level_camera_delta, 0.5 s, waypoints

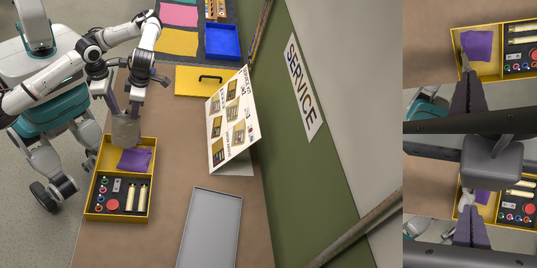R -198 861 788, 22 97 1, 2 0 -100, 2. L -131 881 790, -13 99 0, 3 0 -100, 3. Base. Camera 1131, 10 77 63, 99 -13 0

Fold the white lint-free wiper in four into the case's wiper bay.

R500535480500500500498 L500535480500500500498 B500500500
